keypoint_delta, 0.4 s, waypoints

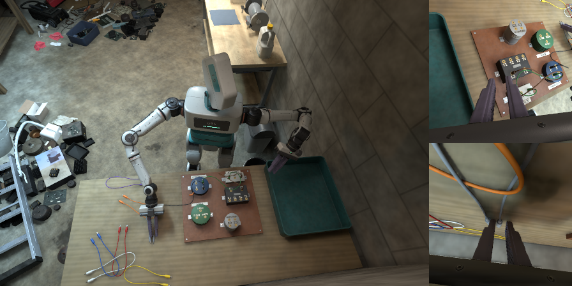R -263 1389 225, 8 59 -80, 100 0 10, 20. L 386 1138 520, -41 82 -40, -91 -40 11, 20. Base. Camera 1411, 5 86 52, 100 -6 0

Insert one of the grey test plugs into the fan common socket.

R501505488500499500500499500 L500500500 B500500500
